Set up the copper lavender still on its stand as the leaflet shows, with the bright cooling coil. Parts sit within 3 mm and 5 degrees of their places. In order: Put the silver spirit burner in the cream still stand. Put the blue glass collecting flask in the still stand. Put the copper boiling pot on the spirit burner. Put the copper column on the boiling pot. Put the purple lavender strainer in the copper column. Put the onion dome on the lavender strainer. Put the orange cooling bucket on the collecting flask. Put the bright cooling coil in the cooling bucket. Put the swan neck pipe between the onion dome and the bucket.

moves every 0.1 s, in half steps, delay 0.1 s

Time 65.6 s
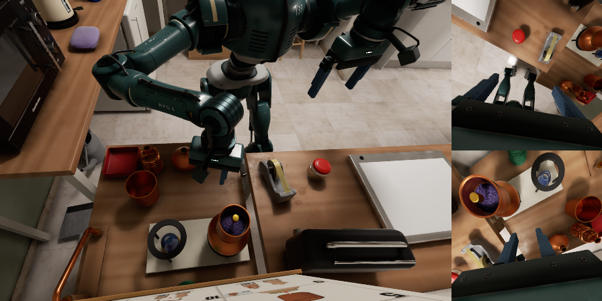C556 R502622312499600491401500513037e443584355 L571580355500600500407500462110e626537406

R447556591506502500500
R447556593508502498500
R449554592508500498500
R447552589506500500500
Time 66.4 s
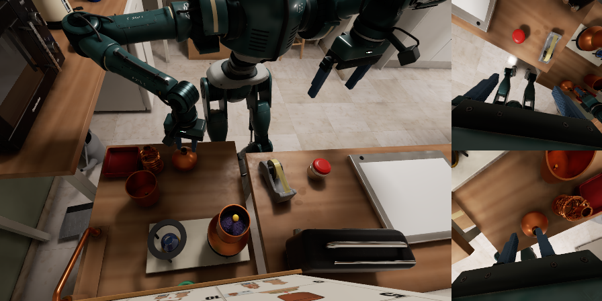C556 R480645349500600499401500514037e417578385 L571580355500600500407500462110e627536406

R480542533
R491530514
R500520502
R500512500
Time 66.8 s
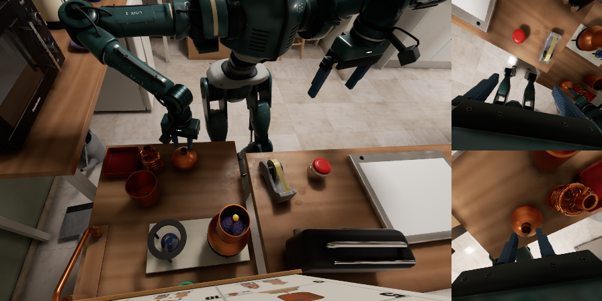C556 R477653355500600500401500514037e415574391 L571580355500600500407500462110e627536406

hold
hold
hold
R502506498
R500512498
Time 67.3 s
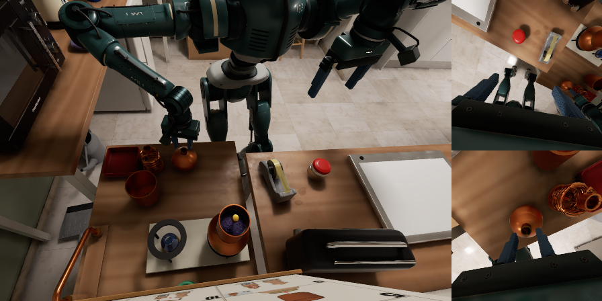C556 R477654355500600500401500514037e415575390 L571580355500600500407500462110e626536406

R500524498
R500532500
R500532500
R500524500
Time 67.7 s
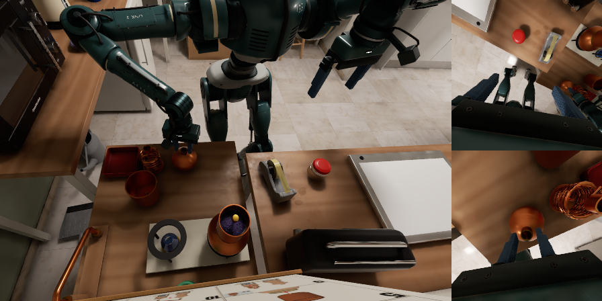C556 R477659355500600500401500514037e416576389 L571580355500600500407500462110e626536406

R500514500
R500508500
hold
hold
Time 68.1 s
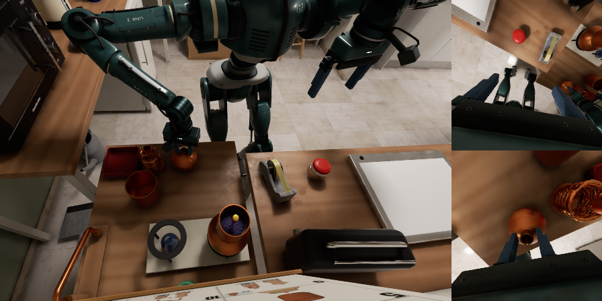C556 R477662355500600500401500514037e416578387 L571580355500600500407500462110e626536406

R500500500500500500479
hold
hold
hold
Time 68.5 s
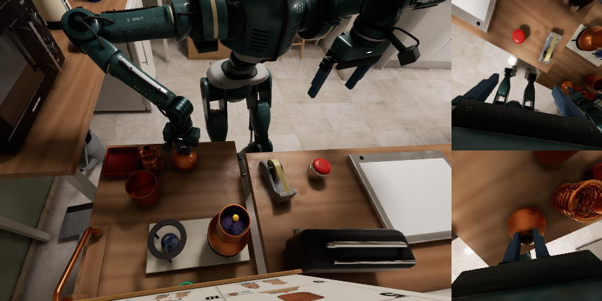C556 R477662355500600500401500514024e416578387 L571580355500600500407500462110e626536406

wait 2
R500496500
R500476500
R500452498
R505424490
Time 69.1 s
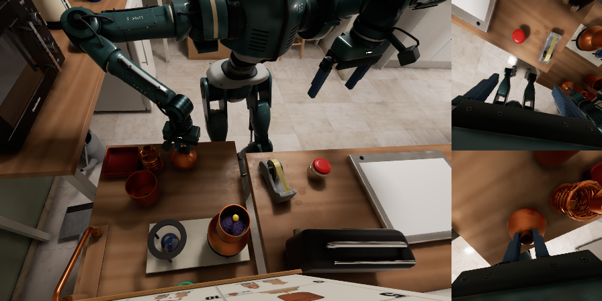C556 R477659355500600500401500514024e416577388 L571580355500600500407500462110e626536406

R511406483
R520404465
R531412449
R539422434
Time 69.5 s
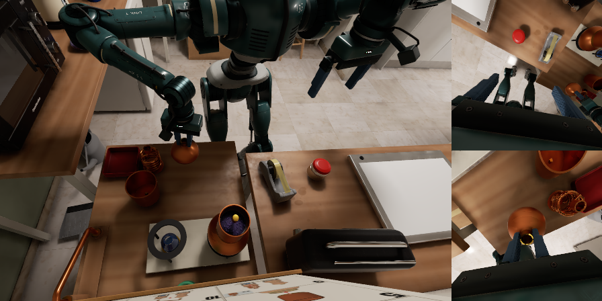C556 R480640350500600500401500514024e415575389 L571580355500600500407500462110e626536406

R544432426
R546438422e550524420
R546438420e556514423
R546438420e560506427
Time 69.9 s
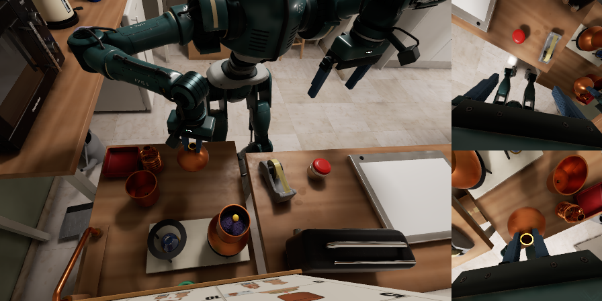C556 R489626335500600501401500513024e423581375 L571580355500600500407500462110e626536406

R546438422
R546438420
R546438420e575482438
R548440422e571458448 Le500498502
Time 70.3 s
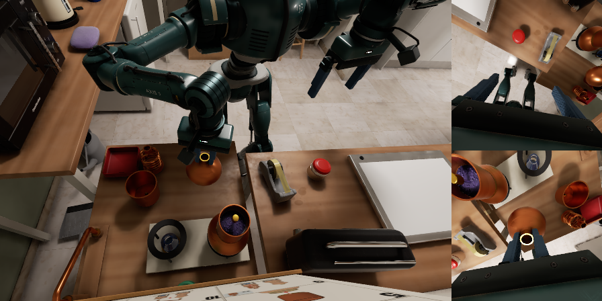C556 R498613318500600501401500513024e437582359 L571580355500600500407500462110e626536406

R546438422e570438458 Le500500502
R546438422e576430462
R546438420e582434468
R546442418e594446471
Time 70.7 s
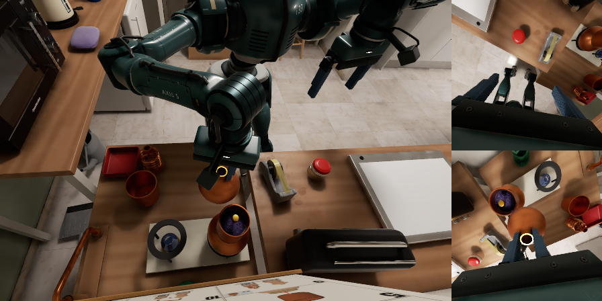C556 R508600302500600501401499513024e453571349 L571580355500600500407500462110e626536406

R544452418e601458475
R537490436e583480482
R526524455498498500500
R511538477
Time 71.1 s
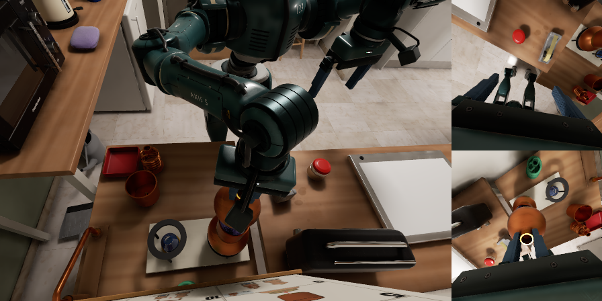C556 R517593287500600500401500513024e473562344 L572580355500600500407500462110e626536406

R501530490
R498518498
R500510500
hold
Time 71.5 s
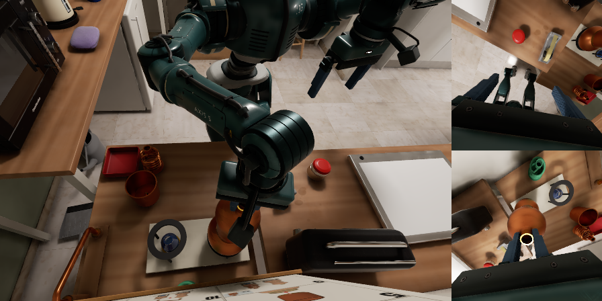C556 R518599285500600500401500513024e475565343 L571580355500600500407500462110e626536406

hold
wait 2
R498504500502500500500
R498510502
R500514502
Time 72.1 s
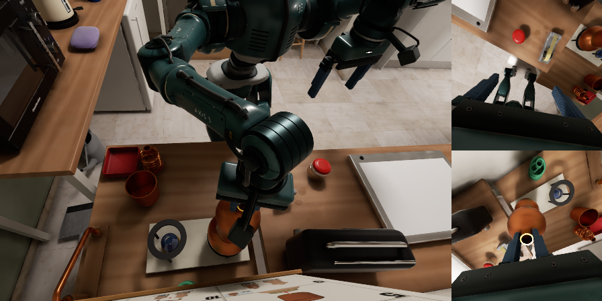C556 R518599285500600500401500513024e475565343 L571580355500600500407500462110e626536406

R500516502
R500518500
R500518500
R500514500500500498500
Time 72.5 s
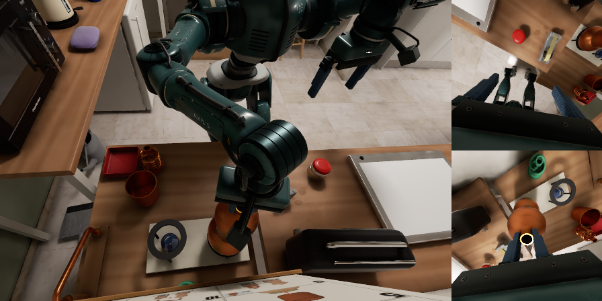C556 R517603285500600501401500513024e474567343 L571580355500600500407500462110e626536406

R500508500500500498513
hold
hold
hold
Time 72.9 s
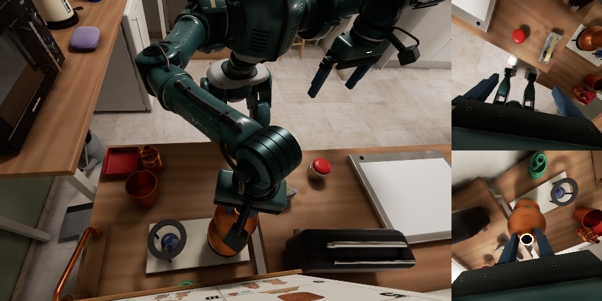C556 R517605285501600501401501513037e473568343 L571580355500600500407500462110e626536406

R500498500
R500478500
R498452502500500500540
R490426505500500500540
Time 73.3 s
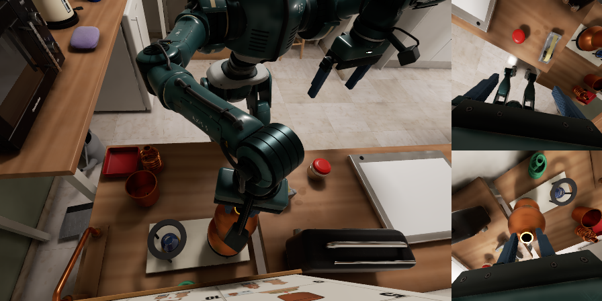C556 R517602285501600501401501513037e474567343 L571580355500600500407500462110e626536406

R475420513500500500540
R449454525494500502540
R424502536490502501540e392508529
R412540542490502501540e378526538
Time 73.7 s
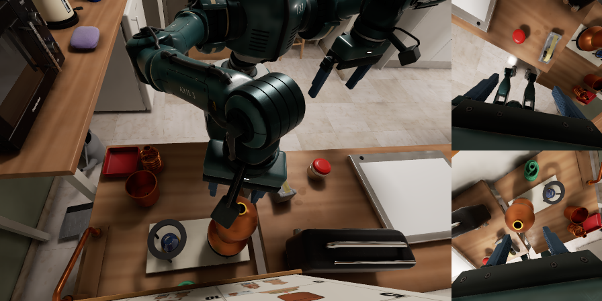C556 R510590289500600498401500513069e470562345 L572580355500600500407500462110e626536406

R414556542490500501536
R418560542490500501500
R418560542492500502500
R416558542492500502500
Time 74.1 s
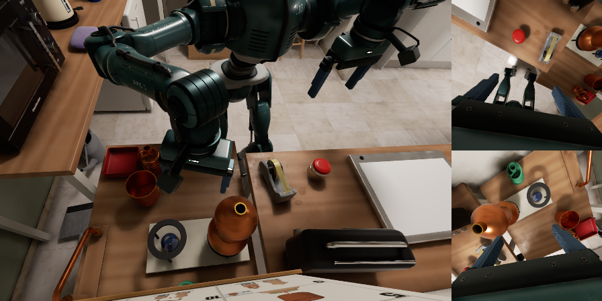C556 R492601298499599490401500513105e446569354 L572580355500600500407500462110e626536406

R416558542492500502500
R418558542492500502500
R418560542492500502500
R418558542490500501500
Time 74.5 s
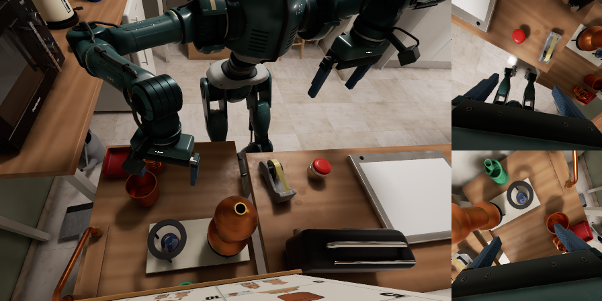C556 R475614306498599483401500513109e428575368 L571580355500600500407500462110e626536406

R418558542490500501500
R420562540488500501500
R424568536488500501500
R436578531492500502500
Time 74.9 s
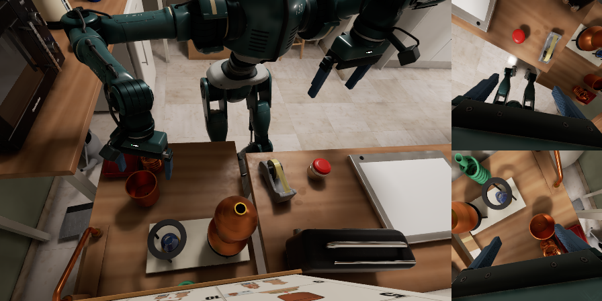C556 R458627315497597475401500513109e416577387 L571580355500600500407500462110e626536406

R453588526
R471586517
R486572507
R494552504
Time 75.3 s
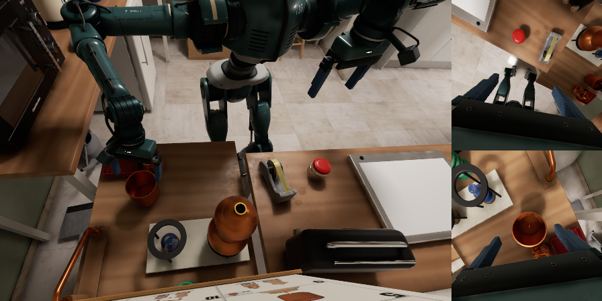C556 R449644319496596473401500513109e412576397 L571580355500600500407500462110e626536406

R498532502
R500518500
R502510498
hold
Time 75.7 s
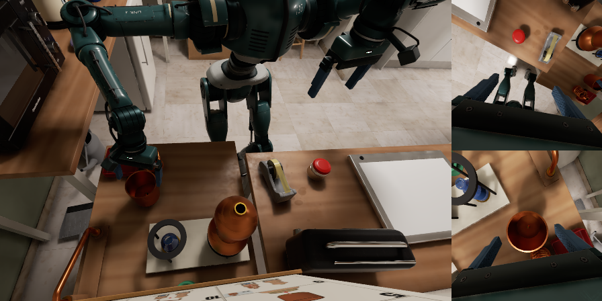C556 R448651320496596473401500513109e413576396 L571580355500600500407500462110e626536406

hold
hold
R500512498
R500526496
R500536498
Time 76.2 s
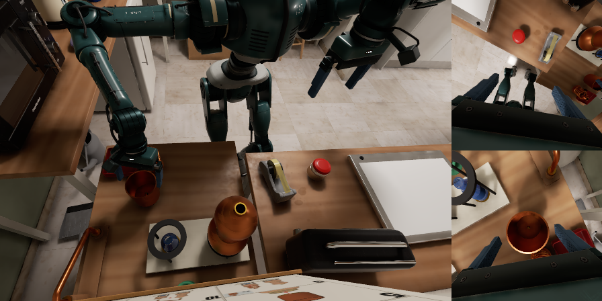C556 R449653319496596473401500513109e413577395 L571580355500600500407500462110e626536406

R500536500
R500530500
R500524500
R500516500
